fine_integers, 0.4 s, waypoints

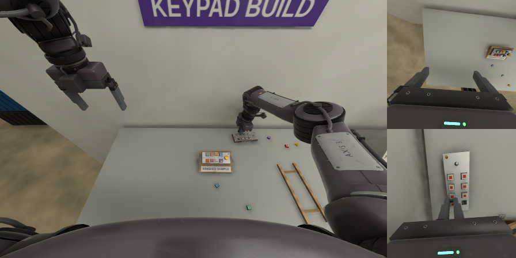R 624 -293 46, 0 0 -100, -99 -10 0, 10. L 435 276 430, -1 0 -100, 0 -100 0, 110. Base. Head 0 51. Camera 136 0 694, 62 0 -78, 0 -100 0
62431,-29321,4611,23304,-21000,-15,951,43492,27561,42986,31411,3,-81,11000,0,0,0,6,8956

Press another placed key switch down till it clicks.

62280,-30343,3041,23383,-20985,68,975,43089,27608,43132,31408,-2,-16,11000,6,15,-1,10,8956
